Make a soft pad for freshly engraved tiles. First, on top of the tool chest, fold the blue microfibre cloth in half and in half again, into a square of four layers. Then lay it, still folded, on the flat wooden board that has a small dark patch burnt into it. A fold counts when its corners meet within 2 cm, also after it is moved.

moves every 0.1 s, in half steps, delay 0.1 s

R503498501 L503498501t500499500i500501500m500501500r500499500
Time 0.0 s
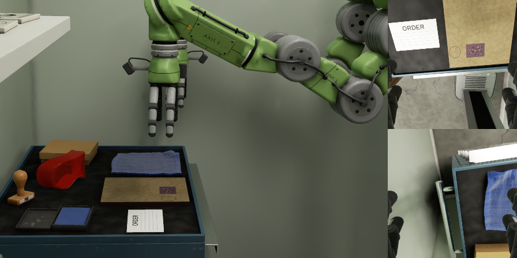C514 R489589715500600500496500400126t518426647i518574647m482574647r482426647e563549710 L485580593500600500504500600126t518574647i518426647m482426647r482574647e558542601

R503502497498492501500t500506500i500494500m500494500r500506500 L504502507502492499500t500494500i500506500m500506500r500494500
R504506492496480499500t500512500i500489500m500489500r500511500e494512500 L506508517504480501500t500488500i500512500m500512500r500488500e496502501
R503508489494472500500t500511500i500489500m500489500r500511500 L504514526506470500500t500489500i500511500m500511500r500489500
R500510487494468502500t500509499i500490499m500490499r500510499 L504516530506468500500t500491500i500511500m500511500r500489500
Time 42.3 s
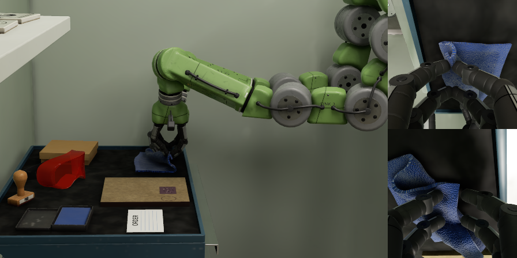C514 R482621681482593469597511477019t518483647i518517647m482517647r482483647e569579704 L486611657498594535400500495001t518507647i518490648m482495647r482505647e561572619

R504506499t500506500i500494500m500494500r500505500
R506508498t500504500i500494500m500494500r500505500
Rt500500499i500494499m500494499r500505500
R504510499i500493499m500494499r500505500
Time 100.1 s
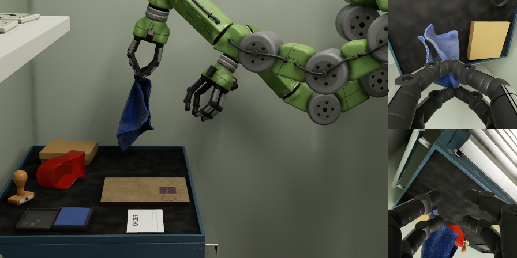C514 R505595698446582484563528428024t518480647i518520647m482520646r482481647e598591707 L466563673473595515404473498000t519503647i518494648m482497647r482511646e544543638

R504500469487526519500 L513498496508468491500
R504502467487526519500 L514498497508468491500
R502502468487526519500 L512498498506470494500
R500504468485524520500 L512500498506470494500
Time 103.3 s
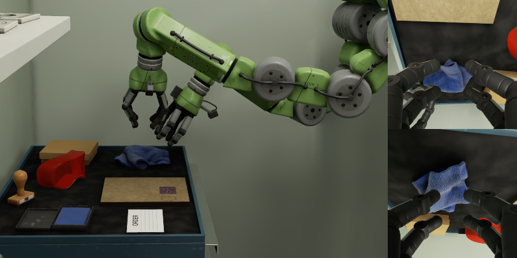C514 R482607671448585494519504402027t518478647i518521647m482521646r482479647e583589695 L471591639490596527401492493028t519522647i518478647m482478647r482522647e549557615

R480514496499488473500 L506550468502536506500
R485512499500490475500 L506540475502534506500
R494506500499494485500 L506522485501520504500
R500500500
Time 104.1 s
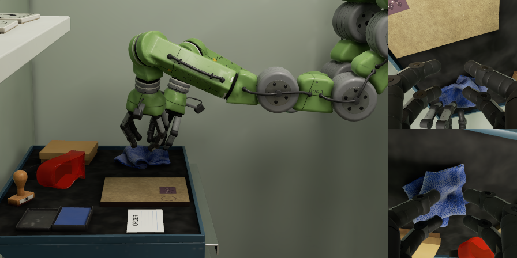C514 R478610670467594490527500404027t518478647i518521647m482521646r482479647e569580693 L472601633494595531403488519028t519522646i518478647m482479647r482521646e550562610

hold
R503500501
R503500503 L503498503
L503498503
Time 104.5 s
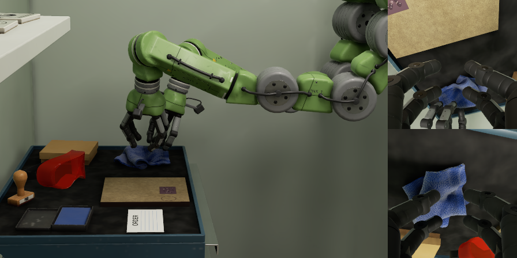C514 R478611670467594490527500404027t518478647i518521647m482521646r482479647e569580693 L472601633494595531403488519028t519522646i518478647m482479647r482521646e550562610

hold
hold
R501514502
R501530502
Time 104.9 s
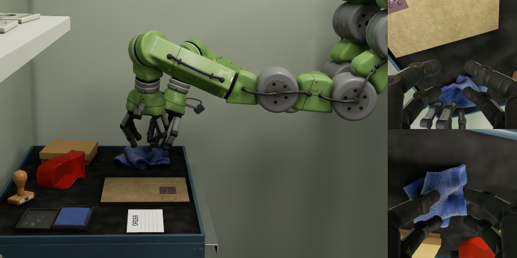C514 R478611670467594490527500404027t518478647i518521647m482521646r482479647e569580694 L472601634494595531403488519028t519522646i518478647m482479647r482521646e550562610

R501534502
R501532502
R501520502
R503506501
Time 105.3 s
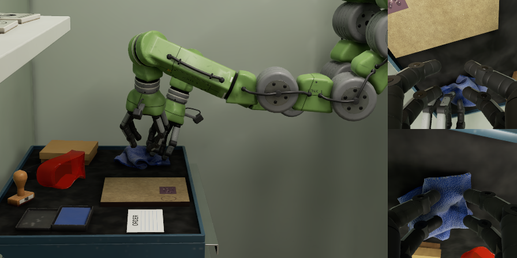C514 R478619671467594490527500404027t518479647i518521647m482521646r482479647e570583694 L472601634494595531403488519028t519522646i518478647m482479647r482521646e550562610

hold
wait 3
R503502501
R503506501
R503508501
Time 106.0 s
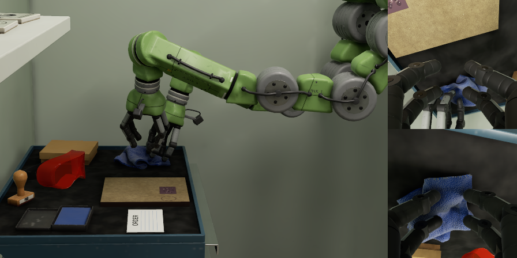C514 R478619671467594490527500404027t518479647i518521647m482521646r482479647e570583694 L472601634494595531403488519028t519522646i518478647m482479647r482521646e550562610

R503508501
R504510501t500499500
R504512501
R503514501
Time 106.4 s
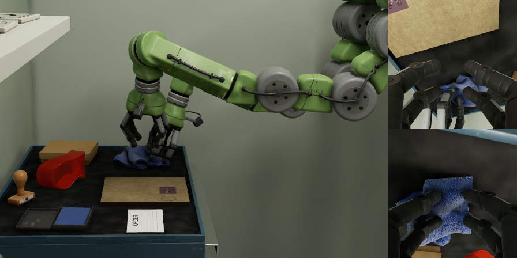C514 R478620671467594490527500404026t518479646i518521647m482521646r482479647e570584694 L472601634494595531403488519028t519522646i518478647m482479647r482521646e550562610

R503496501
hold
Rt501498501
hold
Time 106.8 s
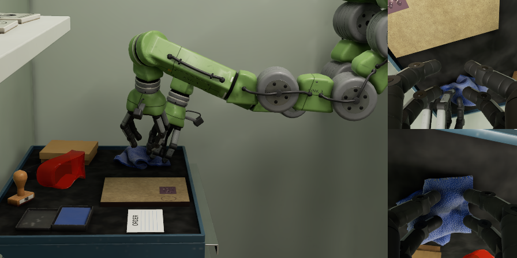C514 R478620671467594491527500404026t518479646i518521647m482521646r482479647e570584694 L472601634494595531403488519028t519522646i518478647m482479647r482521646e550562610

hold
hold
R504494499
R505488496
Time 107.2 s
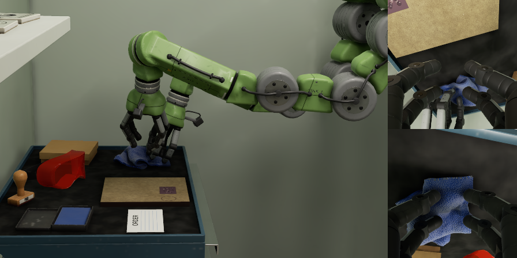C514 R478620671467594491527500404027t519479646i518521647m482521646r482479647e570584694 L472601634494595531403488519028t519522646i518478647m482479647r482521646e550562610

R508486491
R511488488
R514494485
R514502485t500501500
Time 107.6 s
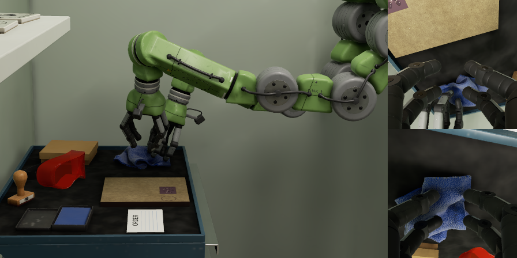C514 R479618669467594490527500404028t519477647i518521647m482521646r482479647e571583693 L471601634494595531403488519028t519522646i518478647m482479647r482521646e550562610

R509508489
R505512496
hold
hold
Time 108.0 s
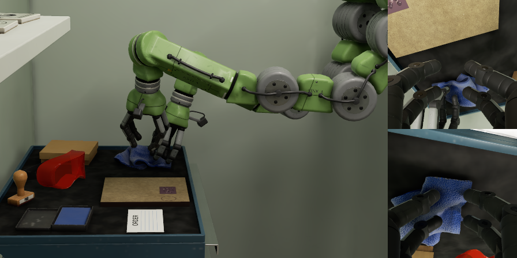C514 R480619666467594490527500404027t519478647i518521647m482521646r482479647e572584693 L472601634494595531403488519028t519522646i518478647m482479647r482521646e550562610

Rt499500500
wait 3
R502502499
R502506499
R503508501
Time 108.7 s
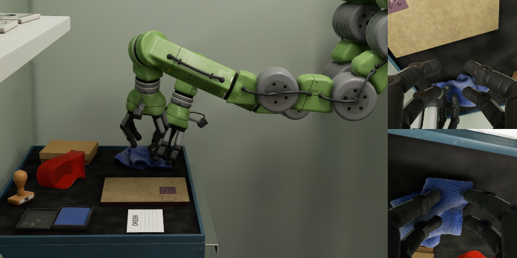C514 R480620666467594490527500404027t518478647i518521647m482521646r482479647e572584693 L472601634494595531403488519028t519522646i518478647m482479647r482521646e550562610

R503510501t501500499
R503512501
R503512501
R503498501t501499501
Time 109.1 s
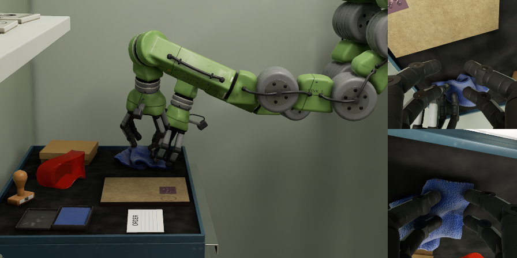C514 R480621666467594491527500404026t518479646i518521647m482521646r482479647e572585693 L472601634494595531403488519028t519522646i518478647m482479647r482521646e550562610

hold
hold
Rt500499501
hold
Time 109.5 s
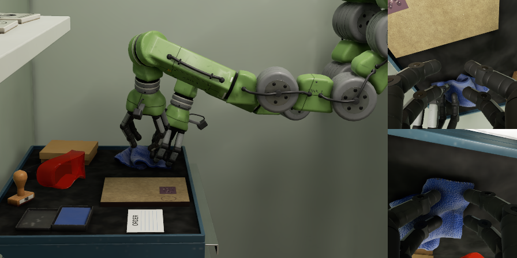C514 R480621666467594491527500404026t519479646i518521647m482521646r482479647e572585693 L472601634494595531403488519028t519522646i518478647m482479647r482521646e550562610

hold
R504504499512502504500t500503501i500495500m500496500r500504500
R503506497523504507500t500504500m500495500r500505500
R503506497t500505500i500495500r500505500
Rt500506500i500495500m500495500r500505500
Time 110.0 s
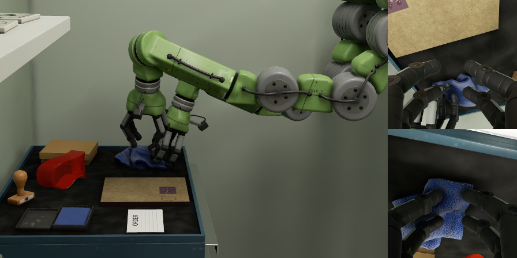C514 R480621666465594499526509404021t519481647i518518647m482519646r482481647e573585690 L472601634494595531403488519028t519522646i518478647m482479647r482521646e550562610

R502504499497500499500i500495500m500495500r500505500
R503504501495500497500t500505500i500495500m500495500r500505500
R503504501493498498500t500506500i500495500m500495500r500505500
R503504501t500506500i500495500m500495500r500505500
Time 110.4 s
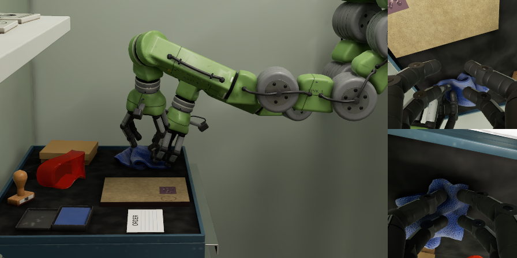C514 R480622666465594500526509404010t518487647i518512647m482513647r482487647e573585690 L472601634494595531403488519028t519522646i518478647m482479647r482521646e550562610

R503504501496500499500t500506500i500495500m500495500r500505500
R503506501495500497500t500506500i500494500m500495500r500505500
R503506501t500501499i500493499m500495500r500505500
Ri500497499m500495500r500506500
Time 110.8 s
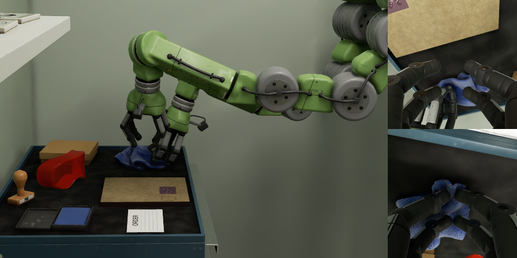C514 R480621666465594496526506404003t518491648i518510648m482507647r482493647e573585691 L472601634494595531403488519028t519522646i518478647m482479647r482521646e550562610

Rm500494499r500507499
R503504501t501507497i500490496m500492496r500508496
R504492501t501517492i500477488m500478487r500522487
R507478502498498501500t501525486i500465478m500467477r500533477
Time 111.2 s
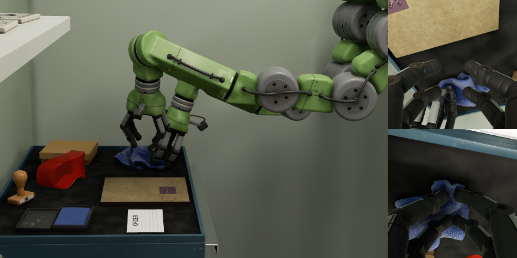C514 R480622666466594496526505404002t518490647i518508647m482506648r482494648e573585691 L472601633494595531403488519028t519522646i518478647m482479647r482521646e550562610

R508466506498492501500t500527484i500462474m500464474r500536474
R512458511497486499500m500465475
R515458514495482497500
R519462519495482497500r500535475
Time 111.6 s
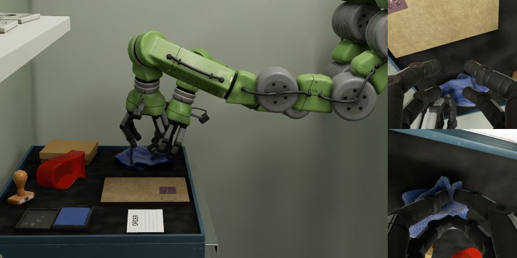C514 R482615667467594493532504405000t518491647i518507647m482505646r482496647e573583692 L471601634494595531403488519028t519522646i518478647m482479647r482521646e550562610

R519468519496480499500
R516474516496480499500
R511486509497488499500
R504494505
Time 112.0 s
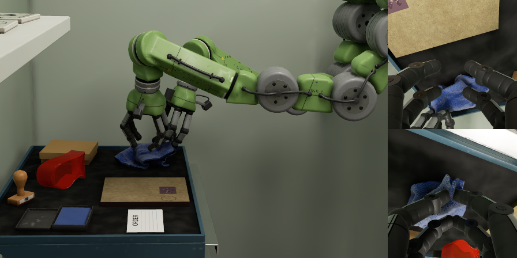C514 R485609671469594485545500411000t518491647i518507647m482505646r482496647e574582696 L472601634494595531403488519028t519522646i518478647m482479647r482521646e550562610

hold
hold
hold
hold
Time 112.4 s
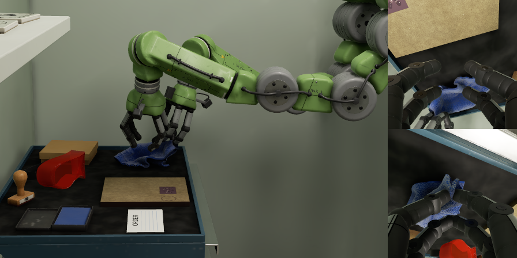C514 R486608671470594484547500412000t518491647i518507647m482505646r482496647e574581696 L472601634494595531403488519028t519522646i518478647m482479647r482521646e550562610

hold
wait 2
R504496507500490500500
R505494515501480497500
R505492522501476497500
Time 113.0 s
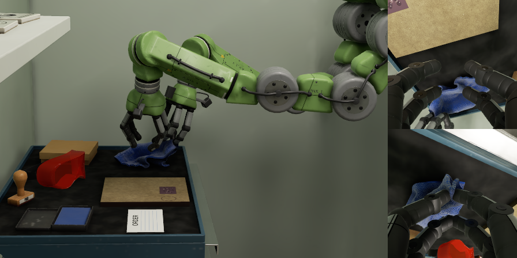C514 R486608672471594483551500414000t518491647i518507647m482505646r482496647e574581696 L472601634494595531403488519028t519522646i518478647m482479647r482521646e550562610

R504492526502478499500 L503498503
R506492530500478500500 L501500516500504500500
R506492530500476500500 L501500529499508498500
R504494530502476499500 L499500542501510497500
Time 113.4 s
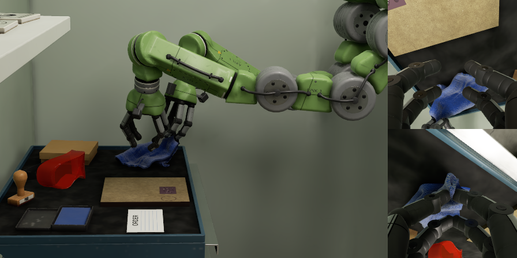C514 R487606677475594479565500424000t519491647i518507647m482505646r482496647e573579699 L471601636495595531403488521028t519522646i518478647m482479647r482521646e550562611

R502496533500478500500 L499502549501510497500
R502496533500478500500 L498504551502510499500
R502498533500478500500 L499506555502510499500
R500500532500478500500 L499508555501508497500
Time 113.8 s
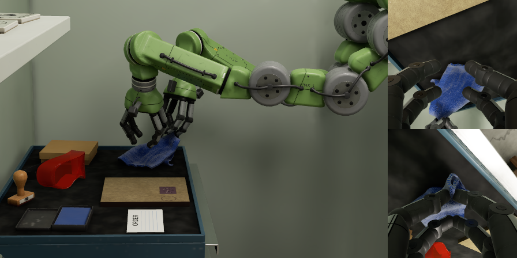C514 R487606684479595475577500437000t519492646i518507647m482505646r482496647e572577703 L471602646499595532405490528028t519522646i518478647m482479647r482521646e547559616

R499500530501476502500 L499510555501508497500
R499502530501476502500 L499514555502510499500
R501502527498478501500 L501516552502510499500
R501502521498478501500 L502516550502508499500
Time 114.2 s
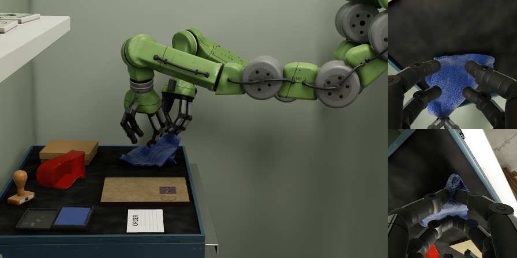C514 R486606691483594471587501451000t519492646i518507647m482505646r482496647e570575707 L470605659504594533407491535028t519522646i518478647m482479647r482521646e544557622

R500502519499480503500 L502516544502508499500
R501500510501488502500 L502514537502510499500
R503498503500496500500 L502510531502510499500
L503506516
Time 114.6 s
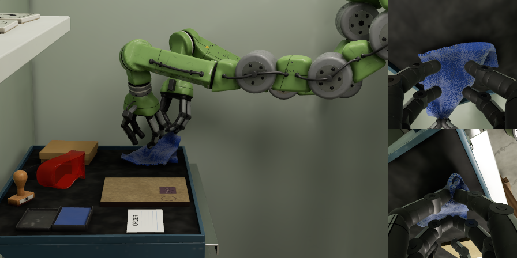C514 R486607694486594469592501462000t519492646i518507647m482505646r482496647e568573709 L470609668507594533410492542028t519522646i518478647m482479647r482521646e541554627

hold
hold
hold
hold
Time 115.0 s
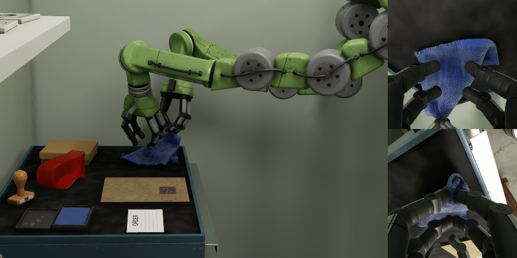C514 R486607694486594469592501462000t519492646i518507647m482505646r482496647e568573709 L470610670508594533410492543028t519522646i518478647m482479647r482521646e540553628

hold
R503498497 L506498498
hold
L505498496
hold
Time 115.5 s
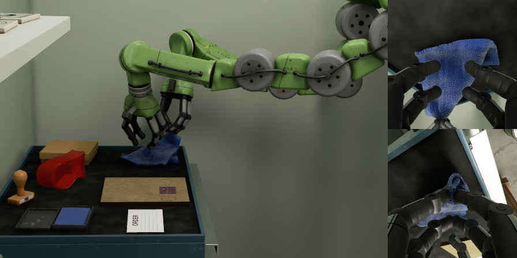C514 R486607694486594469592501462000t519492646i518507647m482505646r482496647e568573709 L470610670508594533410492543028t519522646i518478647m482479647r482521646e540553628

hold
L518500503499494498500
L530504507498488494500
L537510509498488494500
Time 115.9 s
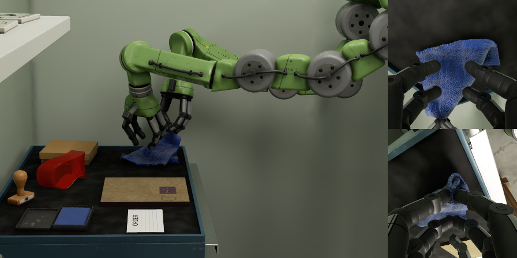C514 R486607694486594469592501462000t519492646i518507647m482505646r482496647e568573709 L471610670508594533409493541028t519522646i518478647m482479647r482521646e541555628

L535512511498488494500
L530522509497486492500
L523528505498488494500
L516530503501492496500
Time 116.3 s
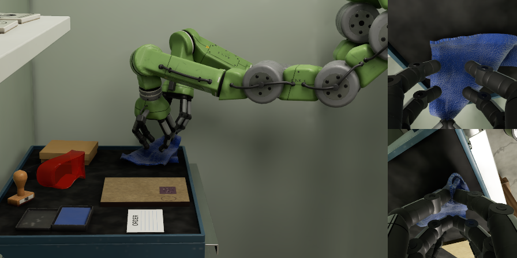C514 R486607694486594469592501462000t519492646i518507647m482505646r482496647e568573709 L478613672509594532405498532028t519522646i518478647m482479647r482521646e546561629

L511528501
L506516500500498500500
hold
L504498499
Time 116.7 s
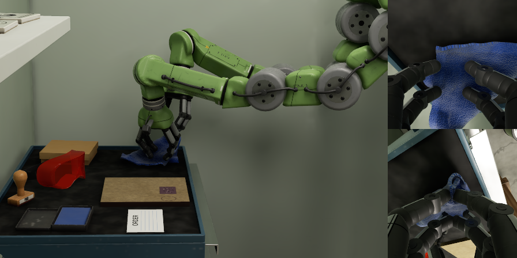C514 R486607694486594469592501462000t519492646i518507647m482505646r482496647e568573709 L479619673509594533404500528028t519522646i518478647m482479647r482521646e548565629

hold
hold
L502502499
L502506499
L504508499
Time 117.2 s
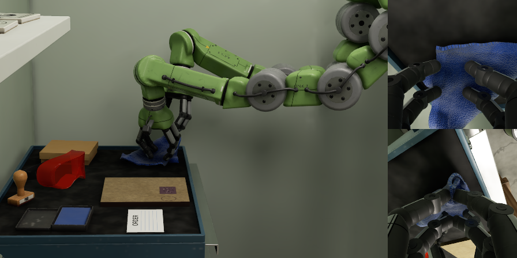C514 R486607694486594469592501462000t519492646i518507647m482505646r482496647e568573709 L479619673509594533404500528028t519522646i518478647m482479647r482521646e548565629

L503508497
L503508497
L504508499
L504510499
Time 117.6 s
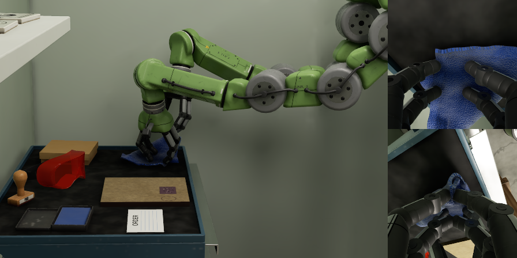C514 R486607694486594469592501462000t519492646i518507647m482505646r482496647e568573709 L479621673509594533404500528028t519522646i518478647m482479647r482521646e548566629

L504510499
L501508497
L504498499
hold
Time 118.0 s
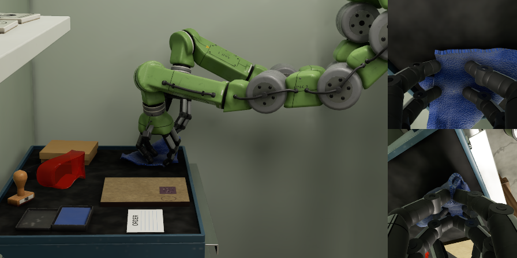C514 R486607694486594469592501462000t519492646i518507647m482505646r482496647e568573709 L479623673509594533404499528027t519522646i518479646m482479647r482521646e548566629

L502500499t499500501
hold
hold
hold
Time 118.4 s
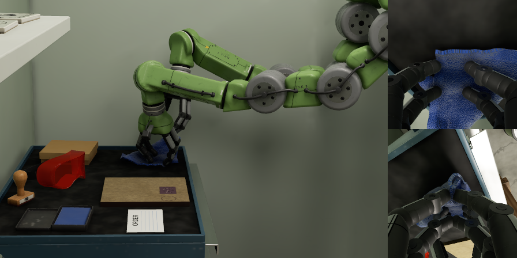C514 R486607694486594469592501462000t519492646i518507647m482505646r482496647e568573709 L479622673509594533404500528027t518521647i518479646m482479647r482521646e548566629

Lt501495500i500504500m500505500r500496500
Lt501494500r500495500
Lt500494500i500505500m500505500r500495500
Lt500494500i500504500m500506500r500495500
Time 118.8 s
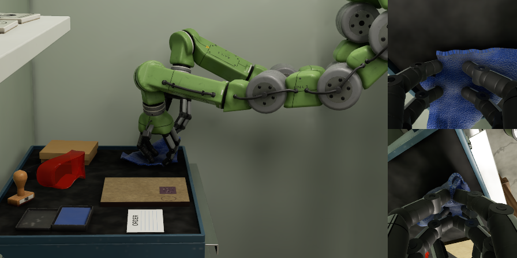C514 R486607694486594469592501462000t519492646i518507647m482505646r482496647e568573709 L480622673509594533404500528021t518518647i518481646m482482647r482519647e548567629

Lt500494500i500504500m500505500r500495500
Lt500494500i500504500m500506500r500495500
Lt500494500i500504500m500506500r500495500
Lt500494499i500504500m500506499r500495500
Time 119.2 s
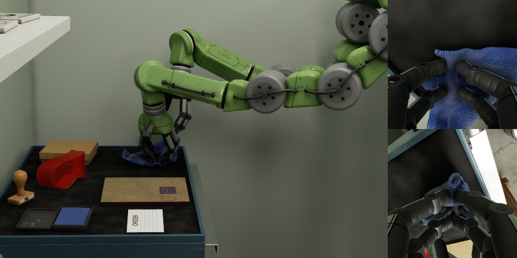C514 R486607694486594469592501462000t519492646i518507647m482505646r482496647e568573709 L479622673509594533404500528009t518511647i518486646m482488647r482513647e548567629

Lt500494499i500505500m500506499r500495500
Lt500494500i500505500m500506500r500495500
Li500506500r500494500
L503502497t500498499i500502499m500508499r500493499
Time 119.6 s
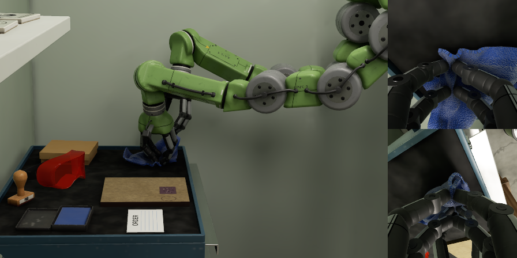C514 R486607694486594469592501462000t519492646i518507647m482505646r482496647e568573709 L479622673509594533404500528003t518506648i518488647m482492648r482510648e548566629

Lt500499498r500491498
Lt500492497i500509497m500510496r500490496
Lt500482492i500522490m500524487r500476487
Lt500474485i500534480m500536476r500464476
Lt500471482i500539475m500540471r500460472
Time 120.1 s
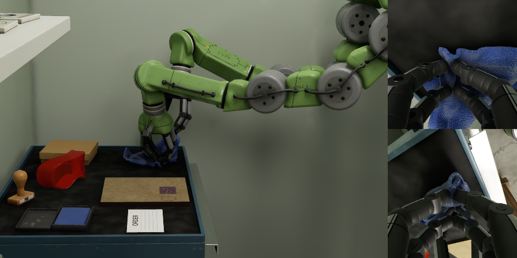C514 R486607694486594469592501462000t519492646i518507647m482505646r482496647e568573709 L479622673509594533404499528001t518505648i518488647m482493649r482509649e548566629

hold
L504504499
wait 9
L504498499
L505484496
L504470494
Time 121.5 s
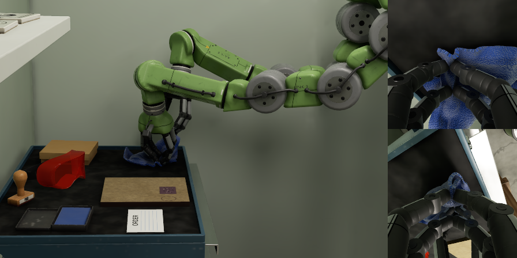C514 R486607694486594469592501462000t519492646i518507647m482505646r482496647e568573709 L480622673509594532404500528000t518504647i518488647m482493648r482509648e548566629

L505458490
L508452487
L508454480
L507458477
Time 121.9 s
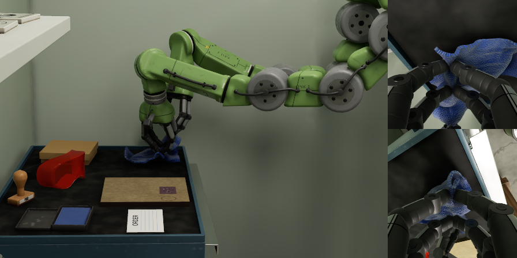C514 R486607694486594469592501462000t519492646i518507647m482505646r482496647e568573709 L480613671509594533404499528000t518504647i518488647m482493648r482509648e548565628

L504464475
L504474480
L503486491
hold
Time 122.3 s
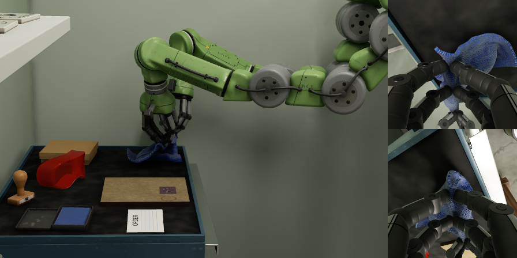C514 R486607694486594469592501462000t519492646i518507647m482505646r482496647e568573709 L481607666509594533404499528000t518504647i518488647m482493648r482509648e549562625

L504498499
hold
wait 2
R503484497500498500500 L503484497500498500500
R503468495500494500500 L504468494498496501500
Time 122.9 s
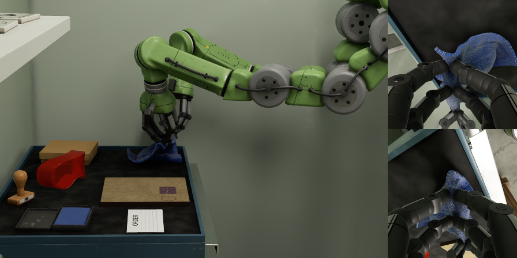C514 R486607694486594469592501462000t519492646i518507647m482505646r482496647e568573709 L481607666509594533404500528000t518504647i518488647m482493648r482509648e549562625

R501458496501492502500 L504458492499494503500
R501454496500492500500 L506456492499494503500
R498450494500492500500 L504452492499494503500
R496448493501490502500 L501448491501494504500
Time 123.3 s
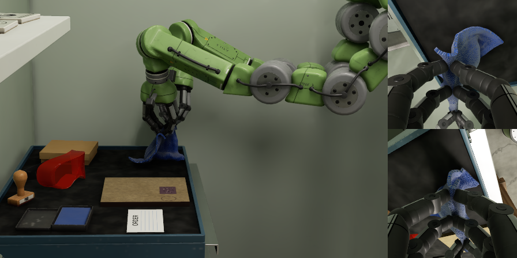C514 R486599693487594468594501466000t519492646i518507647m482505646r482496647e566568709 L481599665506594532403498524000t518504647i518488647m482493648r482509648e549559625

R491446492501490502500 L496444489501492504500
R487442492501490502500 L492442488499492504500
R480442490503490501500 L488442489500492506500
R475446489503490503500 L485446488501492508500
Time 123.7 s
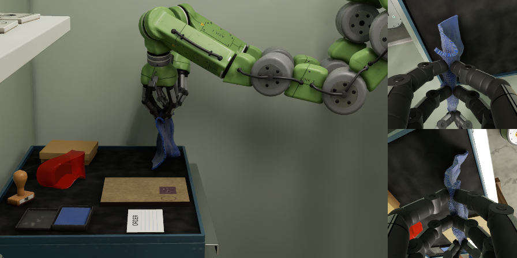C514 R484587692489594467596502473000t519492646i518507647m482505646r482496647e562559709 L480587663502595533402495519000t518504647i518488647m482493648r482509648e549554624

R472452490501490504500 L481452487501492510500m500539472
R470460491500490506500 L477460487501490510500
R467470490500490506500 L475472487501490508500
R468482492502490506500 L473484488501492508500
